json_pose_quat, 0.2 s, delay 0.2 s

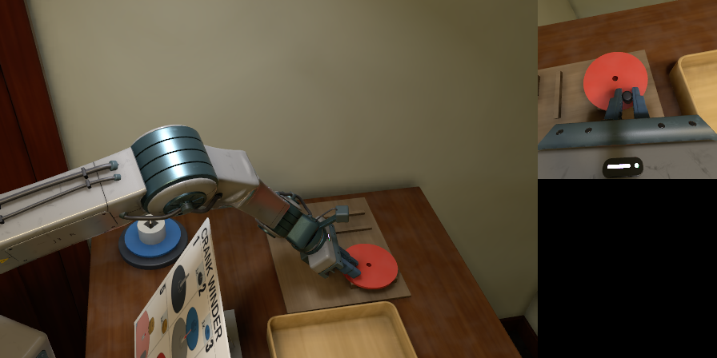R 612 -485 48, 31 -64 -71, -90 -44 0, 15. Base. Camera -154 -577 924, 71 26 -65, 37 -93 3
{"arm": {"position": [0.612, -0.485, 0.048], "rotation": [0.203, 0.785, -0.487, 0.325], "gripper": 0.015}, "base": [0.000, 0.000, 0.000]}

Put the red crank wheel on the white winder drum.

{"arm": {"position": [0.609, -0.476, 0.070], "rotation": [0.201, 0.788, -0.482, 0.326], "gripper": 0.000}}
